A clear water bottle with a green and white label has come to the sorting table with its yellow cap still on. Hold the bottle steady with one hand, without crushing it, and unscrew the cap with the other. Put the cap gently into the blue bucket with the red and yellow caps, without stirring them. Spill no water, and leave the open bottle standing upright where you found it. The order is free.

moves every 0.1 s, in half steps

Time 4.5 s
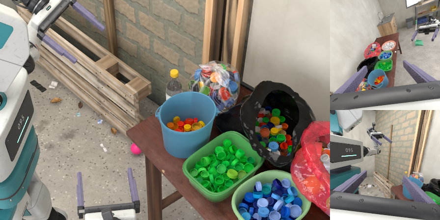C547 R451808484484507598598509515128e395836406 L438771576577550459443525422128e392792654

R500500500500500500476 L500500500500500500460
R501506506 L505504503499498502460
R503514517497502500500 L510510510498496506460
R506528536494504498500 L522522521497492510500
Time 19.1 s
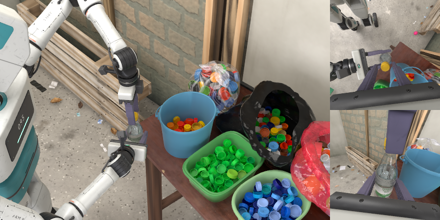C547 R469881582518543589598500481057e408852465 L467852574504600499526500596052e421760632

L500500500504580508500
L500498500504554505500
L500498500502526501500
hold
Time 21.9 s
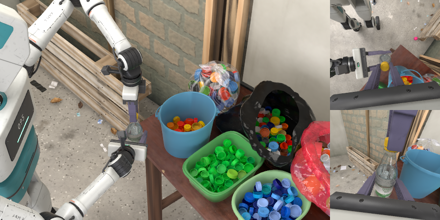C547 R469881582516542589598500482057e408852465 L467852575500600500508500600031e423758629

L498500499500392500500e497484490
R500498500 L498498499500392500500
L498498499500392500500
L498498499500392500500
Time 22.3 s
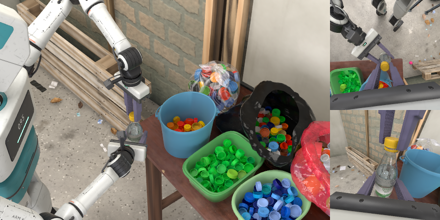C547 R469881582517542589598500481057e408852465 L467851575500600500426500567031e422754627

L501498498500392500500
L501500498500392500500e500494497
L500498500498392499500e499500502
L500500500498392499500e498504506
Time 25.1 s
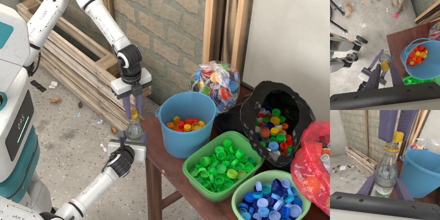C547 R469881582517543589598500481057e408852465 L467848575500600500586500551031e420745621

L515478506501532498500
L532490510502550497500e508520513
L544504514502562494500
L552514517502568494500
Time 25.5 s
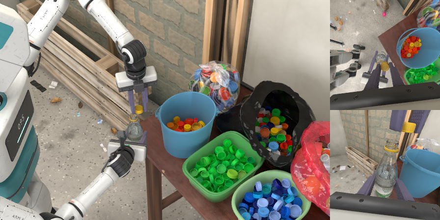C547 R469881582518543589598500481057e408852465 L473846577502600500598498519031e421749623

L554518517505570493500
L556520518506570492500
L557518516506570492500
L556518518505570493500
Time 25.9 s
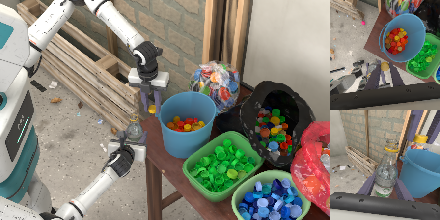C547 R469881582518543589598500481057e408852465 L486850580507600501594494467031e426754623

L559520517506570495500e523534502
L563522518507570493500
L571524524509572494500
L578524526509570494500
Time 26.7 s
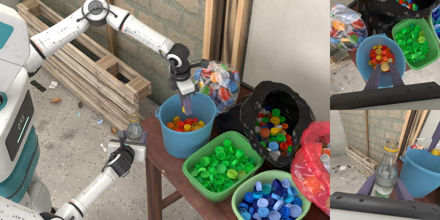C547 R469881582518543589598500481057e408852465 L515860590513599502531497405031e440770616

L517502504
hold
hold
hold
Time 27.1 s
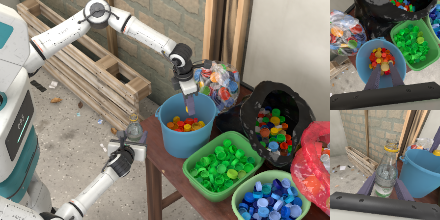C547 R469881582518543589598500481057e408852465 L517860590514599501527497404031e441771615

hold
R500496500 L500504500
Re501508498 L500510500e500514503
Re504516498 L498516499e500522503
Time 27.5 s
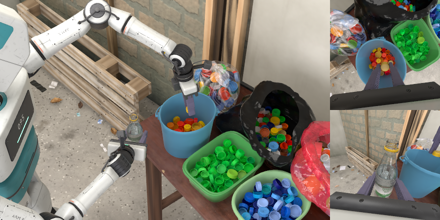C547 R469881582518543589598500481057e408852465 L517861590514599501528497404031e441772615

Re506520495 L497522500e499526502
Re509522494 L500526500e500528500
Re509526494 L500530500e501534498
Re510528493 L500534500e501536498
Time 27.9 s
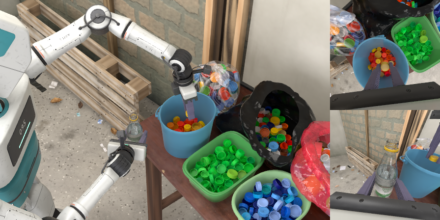C547 R469881582517543589598500481057e409857464 L517867590514599502528498404031e441778615

Re512528494 L500538500e501540498
Re511530495 L501540498e501542498
Re512530496 L498540499e500542500
Re512530496 L498540499e500540500
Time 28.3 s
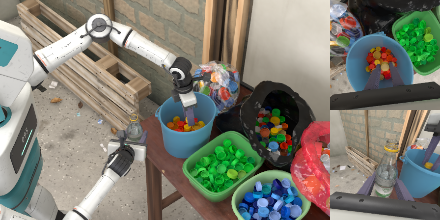C547 R469881582518543589598500481057e412864463 L517875590514599502528498404031e441787615

Re511528498 L500538500e500540500
Re511524498 L500536500e501538498
Re508522499 L500532500e500532500
Re507518500 L500526500e500528500
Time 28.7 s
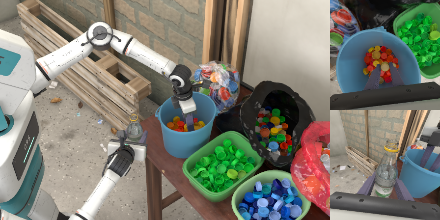C547 R469881582518543589598500481057e414870463 L517884590514599502528498404031e441795615

R500498500e506514499 L500520500e500522500
Re506512499 L499516502e500516500
L500510500e500510500
hold
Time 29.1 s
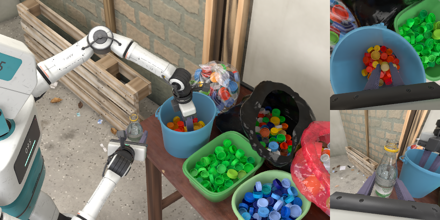C547 R469881582517543589598500481057e415872463 L517888590514599501528497404031e441799615

hold
hold
L498510499
L498520496
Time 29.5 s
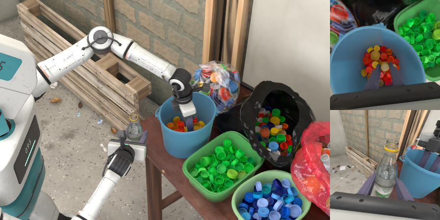C547 R469881582517542589598500481057e415872463 L517888590514599501528497404031e441799615

L498524496e504498491
L498520496500500500510e506496487
L500510497500500500509e503498492
hold
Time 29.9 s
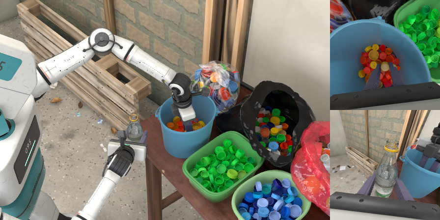C547 R469881582517543589598500481057e415872463 L517892589514599502528498404031e442799613

L500500500
hold
hold
hold
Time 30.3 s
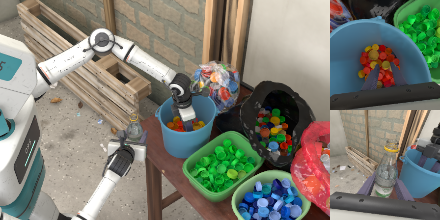C547 R469881582517543589598500481057e415872463 L517893589514599501528498404040e442799613

hold
L500488500
L500472500
L498448499500502500500
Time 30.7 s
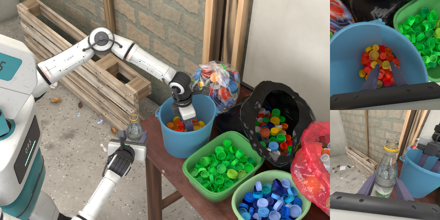C547 R469881582517543589598500481057e415872463 L517890589514599501528497404040e442798614

L498426499
L500408500500504500500
L498398499502506501500
L492396497503508500500
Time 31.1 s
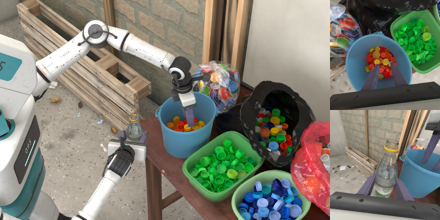C547 R469881582517543589598500481057e415872463 L517871589514599501525498403040e438790614

L482400494501508498515e475464511
L458418490499514494500
L434438485499518492500
L415454479501520488500
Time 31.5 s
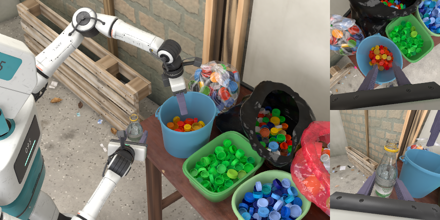C547 R469881582517542589598500481057e415872463 L511854588518598500517497401050e429781621

L408466474499522487500
L405474475499522487500
L405476475499522487500e431512559
L404478473502522487500e436522555
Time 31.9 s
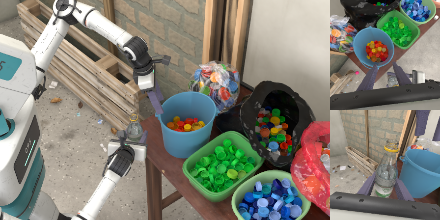C547 R469881582517542589598500481057e415872463 L488846582529595496498496400055e412780634

L405484475502522487500
L411492476501520488500
L420500478501518491500
L442506486502514494500
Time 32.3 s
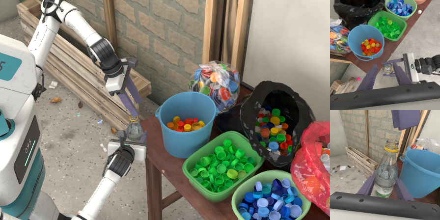C547 R469881582517542589598500481057e415872463 L469843577538592492482499402055e401786643

L465506490501508496500
L483504496
hold
hold
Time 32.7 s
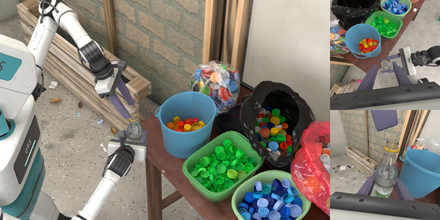C547 R469881582517543589598500481057e415872463 L464844575540591491479500402055e398789646

hold
L504510498
L507520497
L511534498
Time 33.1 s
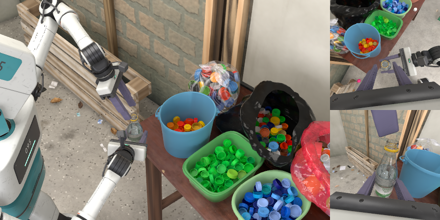C547 R469881582517543589598500481057e415872463 L465846575540591491479500402055e399789645

L514542498
L510538497
L504526498
L500512500
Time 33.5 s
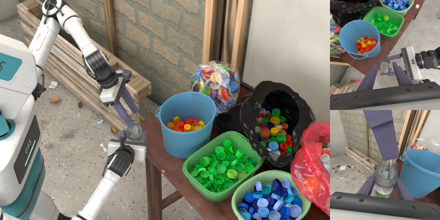C547 R469881582518543589598500481057e415872463 L467854575540591491479500402055e402790645

hold
L500500500
L500500500500500500497
hold
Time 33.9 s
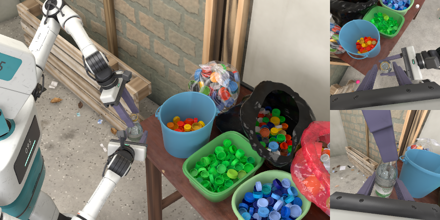C547 R469881582517543589598500481057e415872463 L467855575540591491479500402055e402790645

hold
L500498500500500500497
hold
L500500500500500500497
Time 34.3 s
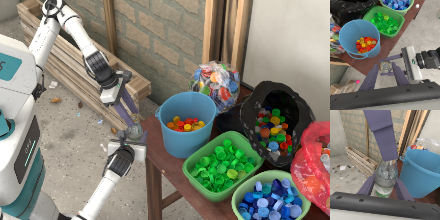C547 R469881582517543589598500481057e415872463 L467855575540591491479500402048e401790645

hold
L500500500500500500497
hold
L500500500500500500497
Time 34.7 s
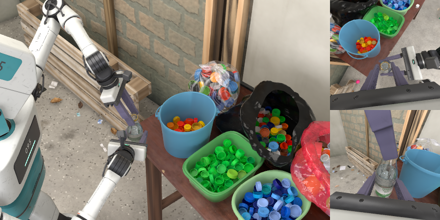C547 R469881582517543589598500481057e415872463 L467855575540591491479500402042e402790645

hold
L498500499500500500497
hold
L500498500500500500497
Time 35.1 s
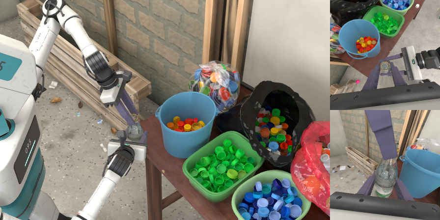C547 R469881582517543589598500481057e415872463 L467855575540591491479500402036e402790645

hold
L500500500500500500497
hold
L500500500500500500497
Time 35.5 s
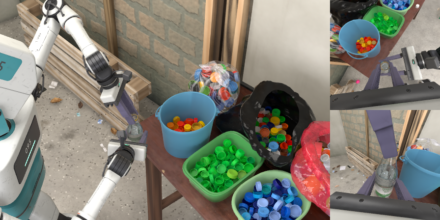C547 R469881582517543589598500481057e415872463 L467855575540591491479500402030e402790645

hold
L500500500500500500497
hold
hold
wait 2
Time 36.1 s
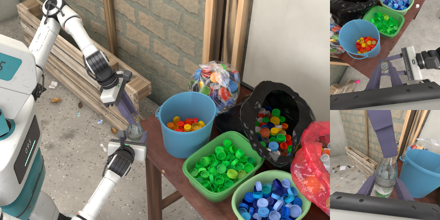C547 R469881582517543589598500481057e415872463 L467855575540591491479499402026e402790645

R498498499500500500539
hold
hold
hold
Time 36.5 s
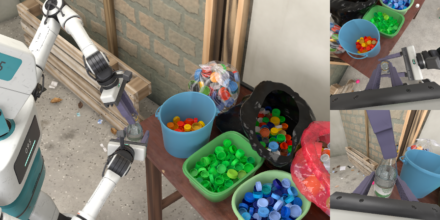C547 R469880582517542589598500481081e415872463 L467855575539592491479499402026e402790645

R501504498
hold
L500496503
R498498496 L500496510501498498500
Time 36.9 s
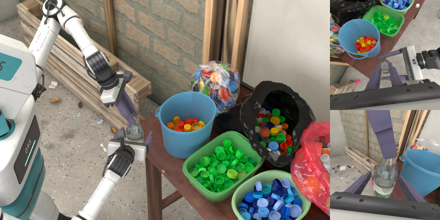C547 R469881582518542589598500481096e415872463 L467855575539592491479500402026e402790645

R497496490 L503496524501494498500
R498494486 L505498538500492500500
R496492482 L508498555500488500500e480554528
R495488477 L510496573500484500500
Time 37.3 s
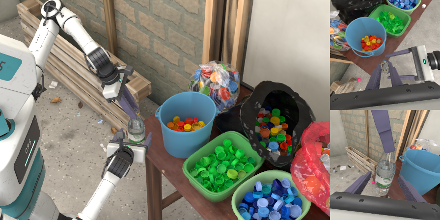C547 R468879579518542589598500481096e415872460 L469855583540591494485500401026e399797649

R495486469 L509496585500482500500
R493482465 L511498591500482500500
R493484465 L517498593500480500500
R493484468 L526498595501478498500
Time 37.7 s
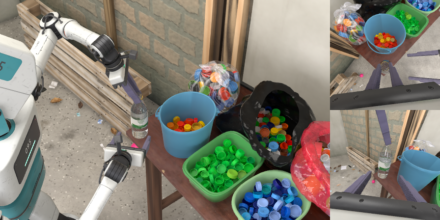C547 R467876572518543589598500480096e415873454 L472855602540592498499499400026e393816654

R494488474 L534498590503478500500
R495490479 L544496587503478500500
R496492485 L557496579503480500500
R498494489 L566496569501480498500
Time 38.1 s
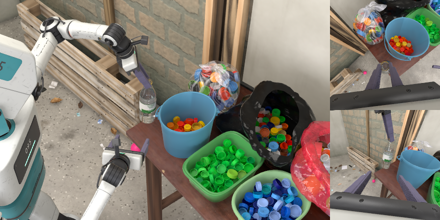C547 R466874568518543589598500480096e414873450 L479855619540592505513500401026e393818654

L573496559501478498500e522420486
L579496548501480498500e537414475
L578498536501482498500
L570502525502484497500
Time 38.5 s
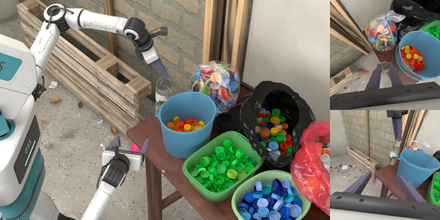C547 R466873567518543589598500481096e414873449 L497856633538592511529500404026e401800649

L552510517502490497500
L525520506500496497500
L508522499
L501516498501500498500
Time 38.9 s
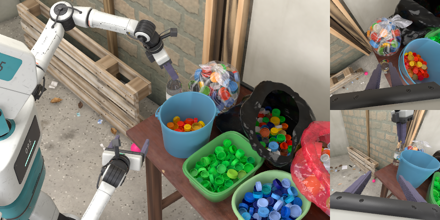C547 R466873567518543589598500481096e414873449 L504860635538592513534499406026e406797646

L501508498
hold
R500500500
hold
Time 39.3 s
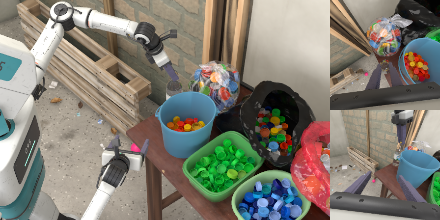C547 R466873567518543589598500481096e414873449 L504861635539591514534500406026e406797646

hold
hold
hold
R500502500
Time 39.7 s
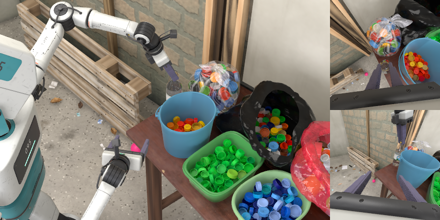C547 R466873567517543589598500481096e414873449 L504861635539591514534500406026e406797646

hold
hold
hold
L500504500499500502526
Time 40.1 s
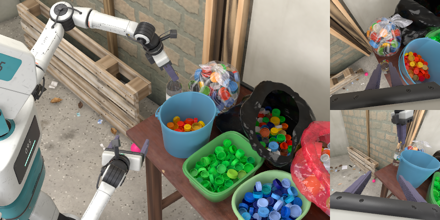C547 R466873567518543589598500481096e414873449 L504861635539591514534500406026e406797646

hold
L498504499
hold
hold
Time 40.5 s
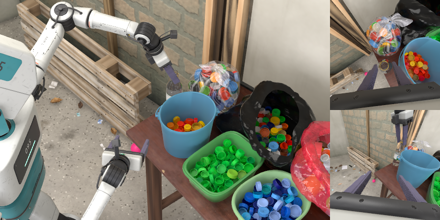C547 R466874567517543589598500481096e414873449 L504861635538591514534500406052e406797646

hold
L500492500
L497482500
L494462498
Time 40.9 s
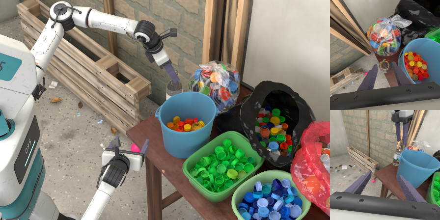C547 R466874567517543589598500481096e414873449 L503859635538591514534500406052e406796646

L489438495
L483422493
L480418493e488484499
L482432494
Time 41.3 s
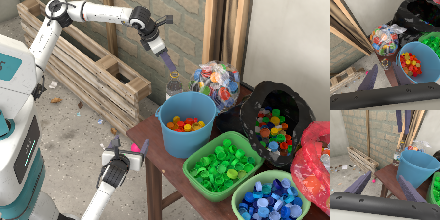C547 R466873567517542589598500481096e414873449 L500842633539591513534500406052e403793646

L488454496
L494476498
L498490499
hold
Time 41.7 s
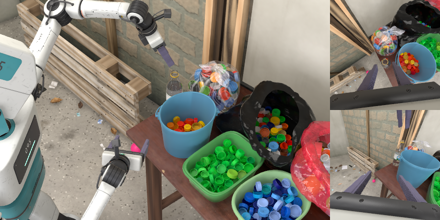C547 R466874567517543589598500481096e414873449 L499837633538591514534500406052e402791645

hold
L500502500
hold
hold
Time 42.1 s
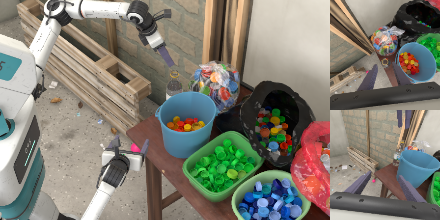C547 R466874567518543589598500481096e414873449 L499837633538591514534500406052e403791645

hold
hold
hold
hold
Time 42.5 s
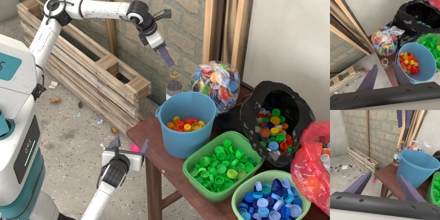C547 R466873567518543589598500481096e414873449 L499837633538591514534500406052e403791645

done
